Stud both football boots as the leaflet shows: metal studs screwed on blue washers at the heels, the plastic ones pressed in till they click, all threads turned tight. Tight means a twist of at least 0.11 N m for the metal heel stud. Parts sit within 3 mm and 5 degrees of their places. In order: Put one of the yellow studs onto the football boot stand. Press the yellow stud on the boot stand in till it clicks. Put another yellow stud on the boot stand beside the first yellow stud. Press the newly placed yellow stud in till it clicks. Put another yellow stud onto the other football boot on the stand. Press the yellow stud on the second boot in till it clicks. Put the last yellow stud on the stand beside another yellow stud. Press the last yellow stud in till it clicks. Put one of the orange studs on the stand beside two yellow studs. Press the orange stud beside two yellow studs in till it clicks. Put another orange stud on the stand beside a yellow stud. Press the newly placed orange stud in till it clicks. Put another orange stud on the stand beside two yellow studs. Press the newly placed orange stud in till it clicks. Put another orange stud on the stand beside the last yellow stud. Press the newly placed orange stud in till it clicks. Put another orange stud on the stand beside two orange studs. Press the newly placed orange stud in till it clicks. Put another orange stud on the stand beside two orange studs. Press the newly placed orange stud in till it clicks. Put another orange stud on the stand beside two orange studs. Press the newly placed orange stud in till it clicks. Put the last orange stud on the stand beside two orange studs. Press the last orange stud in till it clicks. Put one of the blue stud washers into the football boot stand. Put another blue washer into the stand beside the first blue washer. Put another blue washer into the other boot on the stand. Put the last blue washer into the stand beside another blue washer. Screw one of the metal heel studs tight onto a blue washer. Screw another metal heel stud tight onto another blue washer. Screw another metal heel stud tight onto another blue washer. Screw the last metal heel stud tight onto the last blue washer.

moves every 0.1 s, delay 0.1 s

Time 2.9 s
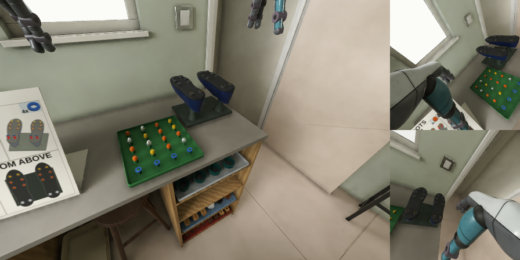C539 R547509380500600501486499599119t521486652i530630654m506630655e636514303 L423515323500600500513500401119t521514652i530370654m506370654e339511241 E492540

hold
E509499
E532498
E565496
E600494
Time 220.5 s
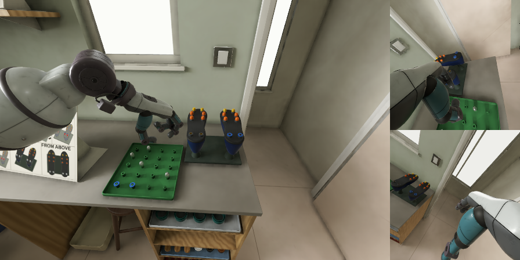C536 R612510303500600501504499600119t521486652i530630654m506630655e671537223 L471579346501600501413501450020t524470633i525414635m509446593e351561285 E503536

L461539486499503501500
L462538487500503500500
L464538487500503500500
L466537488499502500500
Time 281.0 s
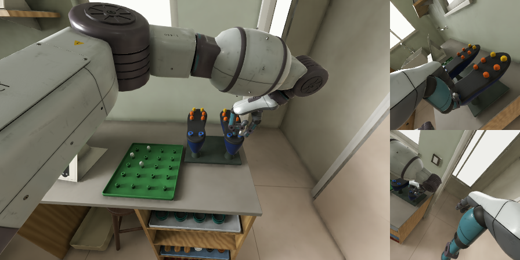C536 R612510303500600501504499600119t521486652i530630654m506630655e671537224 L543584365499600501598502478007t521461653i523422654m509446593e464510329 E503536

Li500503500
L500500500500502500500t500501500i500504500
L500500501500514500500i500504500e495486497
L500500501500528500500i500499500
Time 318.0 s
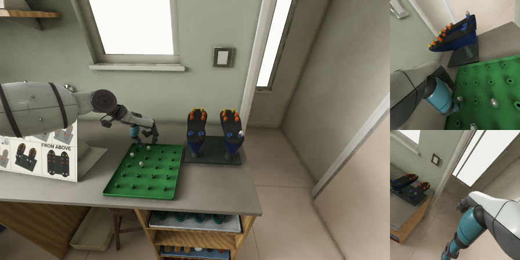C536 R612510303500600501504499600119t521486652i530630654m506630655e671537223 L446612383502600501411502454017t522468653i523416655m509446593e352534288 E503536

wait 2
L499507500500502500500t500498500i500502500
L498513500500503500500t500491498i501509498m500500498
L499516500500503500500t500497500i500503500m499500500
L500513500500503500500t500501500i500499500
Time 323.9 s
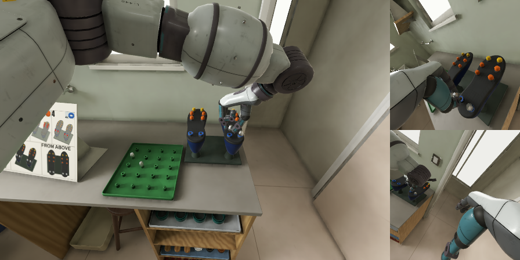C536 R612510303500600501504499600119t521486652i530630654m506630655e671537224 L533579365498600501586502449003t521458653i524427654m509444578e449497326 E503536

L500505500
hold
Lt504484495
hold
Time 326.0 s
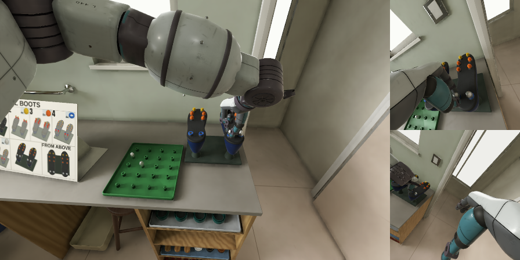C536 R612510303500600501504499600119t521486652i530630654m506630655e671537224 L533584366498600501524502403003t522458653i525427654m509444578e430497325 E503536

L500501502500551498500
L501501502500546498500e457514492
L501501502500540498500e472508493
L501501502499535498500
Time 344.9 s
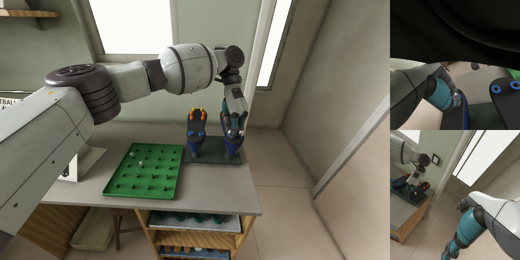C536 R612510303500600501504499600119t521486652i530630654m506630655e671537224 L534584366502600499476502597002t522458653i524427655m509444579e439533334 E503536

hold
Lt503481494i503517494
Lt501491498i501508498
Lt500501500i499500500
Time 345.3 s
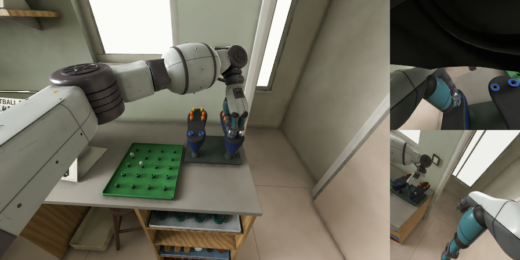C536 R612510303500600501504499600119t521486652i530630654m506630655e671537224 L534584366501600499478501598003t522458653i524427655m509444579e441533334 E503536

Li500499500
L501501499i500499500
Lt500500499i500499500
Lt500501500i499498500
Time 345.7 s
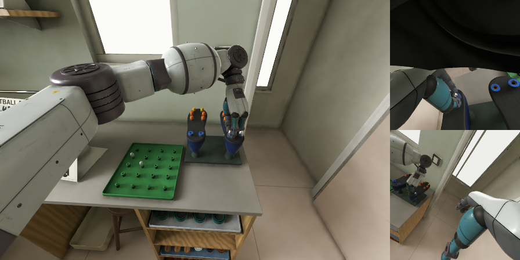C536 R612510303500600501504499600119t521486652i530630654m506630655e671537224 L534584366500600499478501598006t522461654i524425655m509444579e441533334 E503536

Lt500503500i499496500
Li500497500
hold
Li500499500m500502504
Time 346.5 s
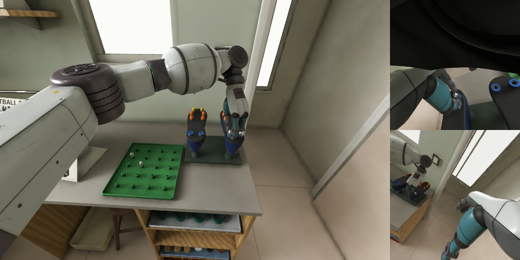C536 R612510303500600501504499600119t521486652i530630654m506630655e671537224 L534584365500600499478501598010t521464653i524421655m509446584e441533334 E503536

L499500501500461499500m500500503
L498499501500450499500m500500503e443494492
L497500502500445499500m500500503
L498498502501445498500m500500503e441482485
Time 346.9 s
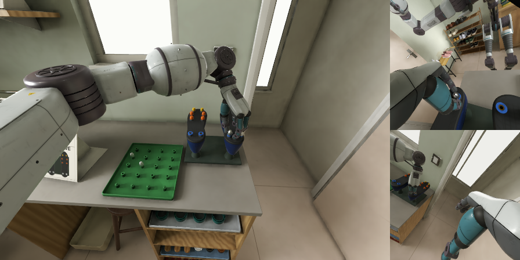C536 R612510303500600501504499600119t521486652i530630654m506630655e671537223 L534585366500600499434500575011t521464653i524420655m509446590e426533332 E503536

L499499501501449498500
L500498500501456497500i499500500e461472485
L501500501501460497500
L501501503501463498500i498495501e484459486
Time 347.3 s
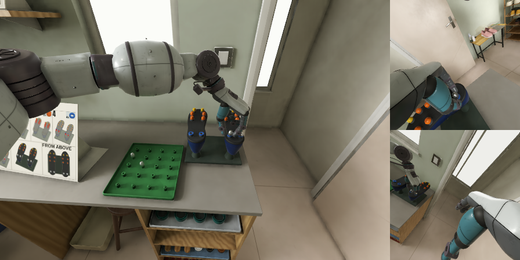C536 R612510303500600501504499600119t521486652i530630654m506630655e671537223 L534584366500600500401500514009t521464653i525425654m509446593e407524327 E503536

L501503503500467499500i498493501
L500502503500470499500i498492501e502455488
L500501501501471499500
L499499499501471500500i499499500e511458489
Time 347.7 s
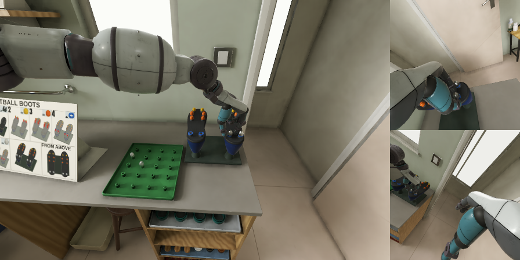C536 R612510303500600501504499600119t521486652i530630654m506630655e671537224 L534584367502600500404501471011t521464653i523421655m509446593e403507321 E503536

L499499498501471500500t500499500i500502500e508479495
L500499499501471500500e504501502
L499501501501471500500i500502500e502516507
L499501502501467500500e506527512
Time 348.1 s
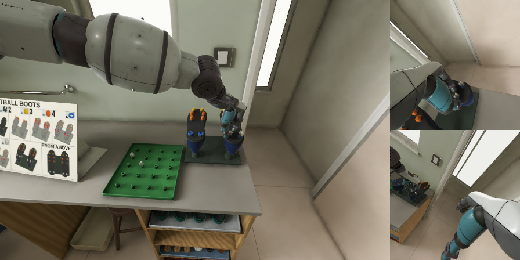C536 R612510303500600501504499600119t521486652i530630654m506630655e671537224 L533584366502600501427502432011t521464653i523419655m509445593e406498319 E503536

L499500500501459501500e516523514
L500499499501452501500
L502499498501447501500e549493512
L502499498501444501500e560487510
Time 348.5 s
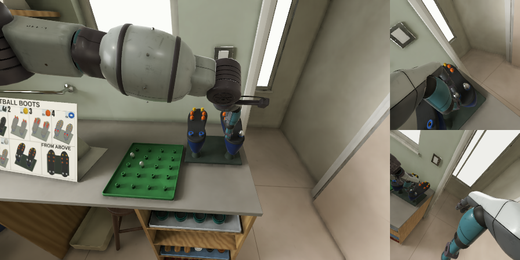C536 R612510303500600501504499600119t521486652i530630654m506630655e671537224 L533584366501600501475501403010t521463653i523420655m509445593e412506324 E503536

L502500498501442502500e565490509
L501500499500441502500e568489505
L501500499500441502500e565497504
L501499498500443503500e561491498
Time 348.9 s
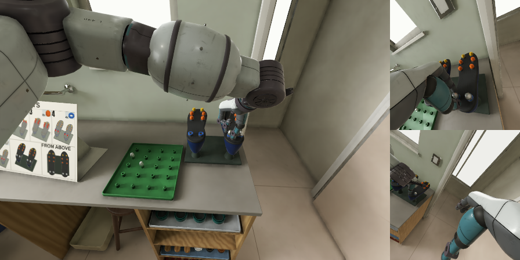C536 R612510303500600501505499600119t521486652i530630654m506630655e671537224 L533585366501600501553500415011t521463653i523420655m509445593e436502328 E503536

L501499498499451503500e553484493
L502498499500462502500e540485492
L501498499500478501500
hold
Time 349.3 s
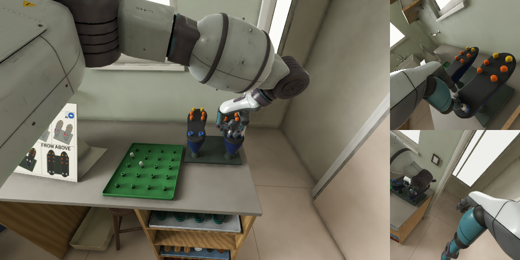C536 R612510303500600501505499600119t521486652i530630654m506630655e671537224 L533584365499600501595501469010t521463653i523420655m509445593e455498326 E503536

Lt501502500
hold
hold
hold
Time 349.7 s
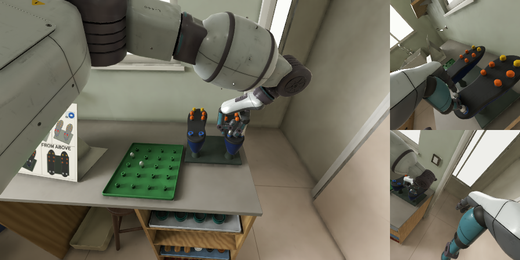C536 R612510303500600501504499600119t521486652i530630654m506630655e671537224 L533584365499600501597501476010t521463653i523420655m509445593e458498326 E503536

L500500500500498500500t501498501i501505500
L500500501500497500500t500496501i501506500
Lt500495500i501506500
Lt500494500i501506500
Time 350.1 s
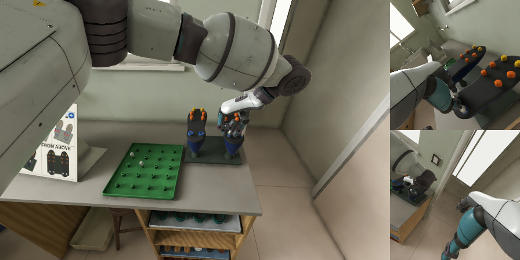C536 R612510303500600501504499600119t521486652i530630654m506630655e671537224 L533584365499600501598501478006t521461654i524424655m509445593e458498326 E503536

Lt501495498i501505498
L500500500500502500500t502487496i502512496m500500497
L500501500500513500500t502479493i503519492m500501496e494493498
L499500501500528500500t502478493i503521492m500500496
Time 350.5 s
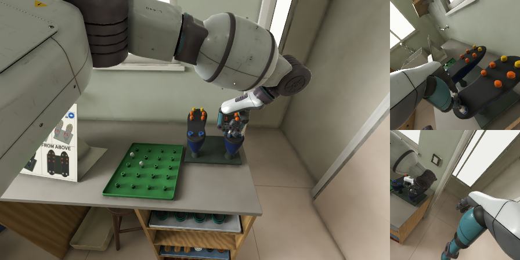C536 R612510303500600501504499600119t521486652i530630654m506630655e671537224 L533584365499600500597501478003t521459653i524426655m509445592e458498326 E503536

L499500501500543500500m500500496e471485496
L499500501500553500500t504478493m500500496
L499500502501557500500m500500496e448489495
L499500502500558499500m500500496e441493494
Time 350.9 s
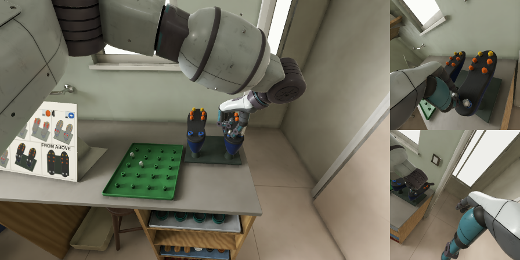C536 R612510303500600501504499600119t521486652i530630654m506630655e671537224 L533584366498600501571502430002t520458653i524427655m509446587e447493325 E503536

L499500502500559499500
L499500503500558499500t505478493m500500496e434508493
L500500503500555498500
L500500503500551498500e449513492
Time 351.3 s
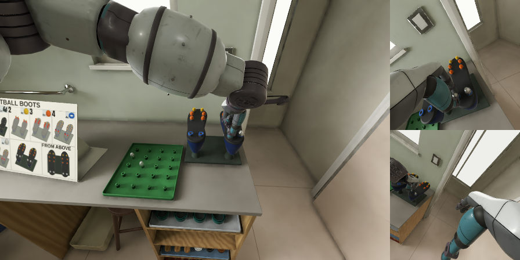C536 R612510303500600501504499600119t521486652i530630654m506630655e671537223 L533585366498600502496502400002t520459653i524428655m509445582e424493322 E503536

L500500503500545498500m500499498e462506491
L501500502499537498500
L501501502499532499500
L500501502499531499500
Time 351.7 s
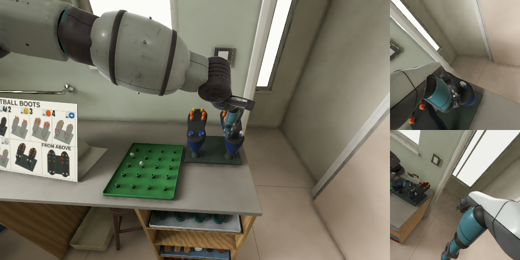C536 R612510303500600501504499600119t521486652i530630654m506630655e671537224 L533584366500600502436501423003t521459653i524428655m509445579e409496319 E503536

L500501502499530498500e487521503
L501501502499529498500e491521504
L501501502499528499500
L501501501499529500500
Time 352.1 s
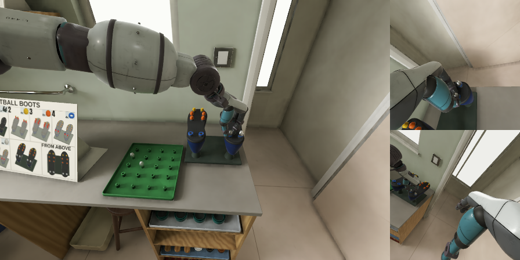C536 R612510303500600501504499600119t521486652i530630654m506630655e671537223 L533584366501600502412502452003t521459654i524428655m509444579e403503320 E503536

L501501501498531500500e502543512
L501501501498535500500
L501501501499537500500
L502502500499542500500e529535515
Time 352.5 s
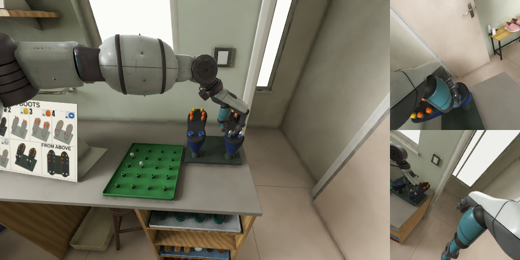C536 R612510303500600501504499600119t521486652i530630654m506630655e671537224 L534584366501600501400501494003t522459654i524428655m509444579e404520325 E503536

L502502500499548500500
L502502499498553501500e554522516
L502502499498556501500e563512514
L502501499499554502500
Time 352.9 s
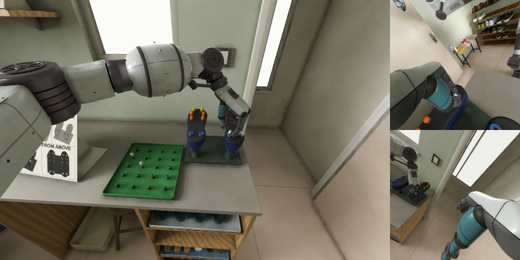C536 R612510303500600501504499600119t521486652i530630654m506630655e671537224 L534584366502600500421502562002t522458653i524427655m509444579e419532331 E503536

L501501498499546502500
L501501499499532502500e539500503
L501501499499516502500
hold
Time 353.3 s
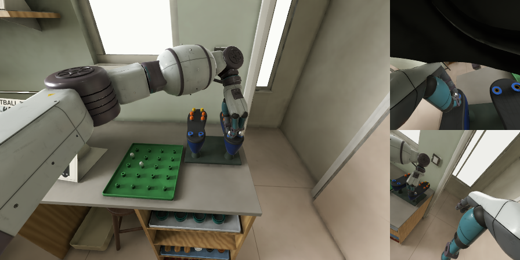C536 R612510303500600501504499600119t521486652i530630654m506630655e671537224 L534584366502600499474502597002t522458653i524427655m509444579e439534334 E503536

L500501499500501501500
hold
hold
Lt501488496i502511496
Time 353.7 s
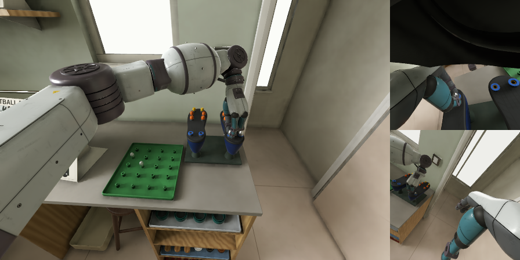C536 R612510303500600501504499600119t521486652i530630654m506630655e671537224 L534584366501600499479501598003t522458654i524427655m509444579e441533334 E503536

Lt500499500i500501500
Lt500501500i500499500
hold
Lt500500499i500499500
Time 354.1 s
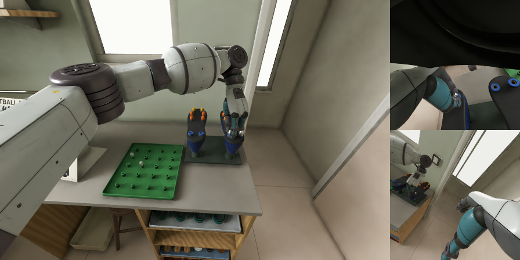C536 R612510303500600501504499600119t521486652i530630654m506630655e671537224 L534584366501600499479501598006t522461654i524426655m509444579e441533334 E503536

Lt500500499i500499500
Lt500504500i499496500
Lt500504500i499494500m500501506
Li500496500m500501505
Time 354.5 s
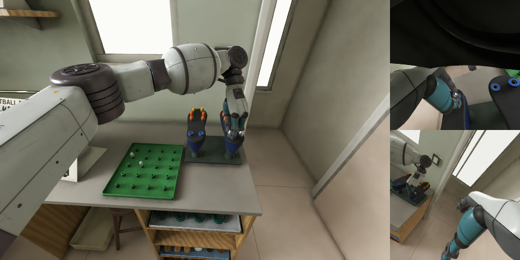C536 R612510303500600501504499600119t521486652i530630654m506630655e671537224 L534584366501600498479502598009t522463653i523423655m509445579e441533334 E503536

Lt499500500m500501509
Lt500499500m500500505
Lm500499505
L500500500500494500500t500499500m500500503
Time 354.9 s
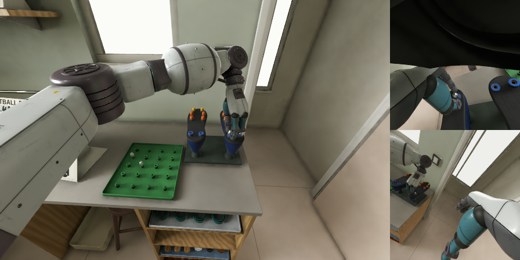C536 R612510303500600501504499600119t521486652i530630654m506630655e671537224 L534584365501600498479502598011t521464653i524420655m509446588e441533334 E503536

L500500501500480500500m500500503e480499499
L499500502500465500500m500500503
L498500502500453499500e446496493
L498501501501446499500
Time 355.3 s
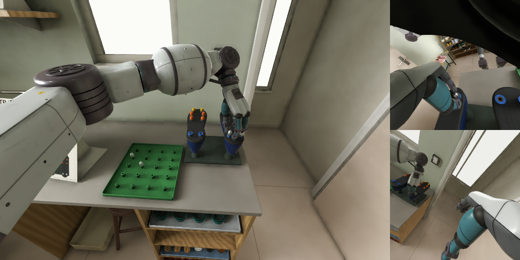C536 R612510303500600501504499600119t521486652i530630654m506630655e671537223 L534585366500600499447501585011t522463653i524420655m509446592e433533333 E503536

L498499501501445499500e440485486
L499498501500448498500
L499498501500454497500i499500500e459474485
L500499502501459497500
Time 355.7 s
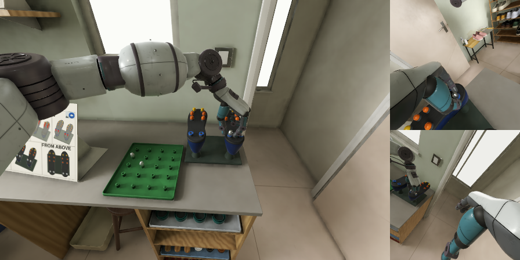C536 R612510303500600501504499600119t521486652i530630654m506630655e671537224 L534585366499600499406499533009t521463653i525423654m509445593e412527328 E503536

L501500504501462498500e482460486
L502502504501466499500i497494501e492456487
L501502504501469499500i497492501e501454488
L501502502501470500500i498493501
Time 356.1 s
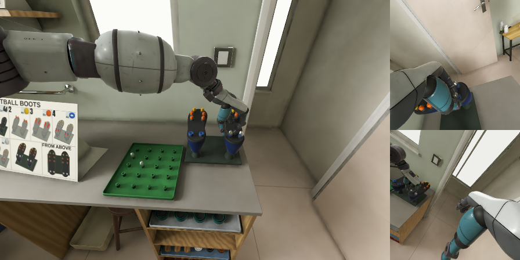C536 R612510303500600501504499600119t521486652i530630654m506630655e671537224 L534584367502600500403501475009t521463653i523423655m509445593e403512323 E503536

L500500500501471500500i499497500
L499499499501471500500i500501500e509473493
L499499499501471500500i500503500e504497500
L499500501501471500500e502514506
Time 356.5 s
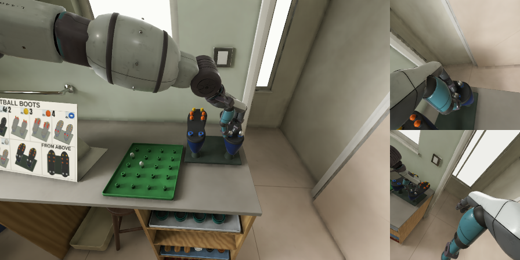C536 R612510303500600501504499600119t521486652i530630654m506630655e671537224 L533585367501600500422501438012t521464653i523418655m509445593e406497319 E503536

L499500502501469500500e504523510
L499500501501462501500e513526514
L500500499501454501500
L501499498501448501500e546495512
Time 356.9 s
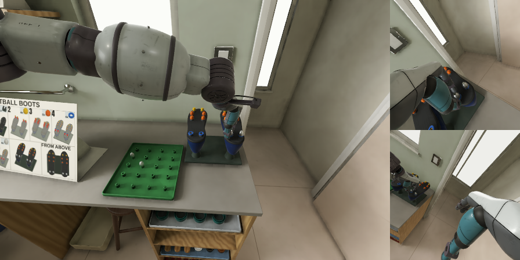C536 R612510303500600501504499600119t521486652i530630654m506630655e671537224 L533585367501600500461501408011t521463653i523420655m509445593e408505322 E503536

L502499498501444501500e559486510
L501500498501442502500
L501500499501442502500e567489506
L501500499500442502500e566494504
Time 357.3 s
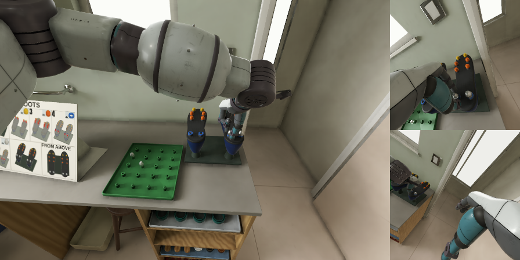C536 R612510303500600501504499600119t521486652i530630654m506630655e671537224 L532584366502600501529500404011t521464653i523420655m509445593e427503327 E503536

L501499498500442503500e561499502
L501500497499448503500e556490496
L502499499500458502500e549481491
L502497500500473502500
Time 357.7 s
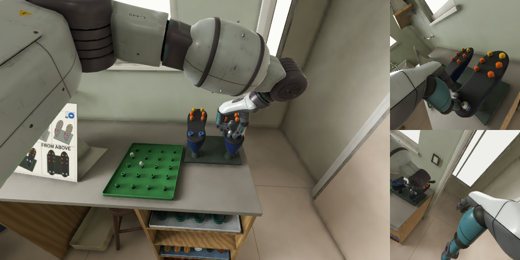C536 R612510303500600501505499600119t521486652i530630654m506630655e671537224 L532585365500600501589500454011t521464653i523420655m509445593e451501327 E503536

hold
hold
Lt501502500
hold
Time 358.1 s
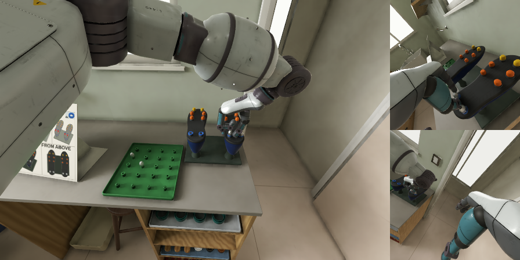C536 R612510303500600501504499600119t521486652i530630654m506630655e671537224 L533584365498600500597502476009t521462653i523420655m509445593e458498326 E503536

hold
L500500500500492500500t501499501i501504500e506499499
L500500500500486500500t501497501i501507500e511496497
L501500500500489500500t501501500i501507499
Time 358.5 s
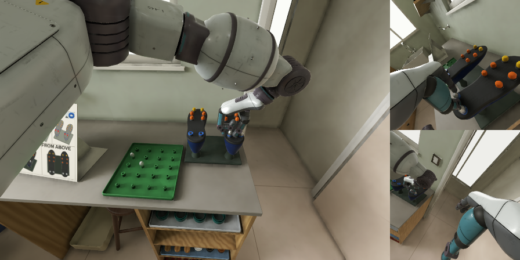C536 R612510303500600501504499600119t521486652i530630654m506630655e671537224 L533584365498600500599502483008t521462653i524422655m509445593e459498326 E503536

Li501507500
Lt501495499i501505499
L500500500500502500500t502488497i502512496m500500497
L501500501500513500500t503479494i503519492m500501496e495493498
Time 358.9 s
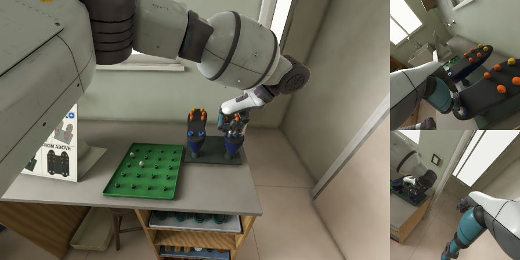C536 R612510303500600501504499600119t521486652i530630654m506630655e671537224 L533584365498600500599502490005t521461653i524427656m509445593e461497325 E503536

L500500501500527500500t502483495i502515494m500500496
L499500501500541500500t502491498i502509497m500500496e475484496
L499500501500550500500t503489497i502512496m500500496
L499500502500554500500t503487496i502514495m500500496
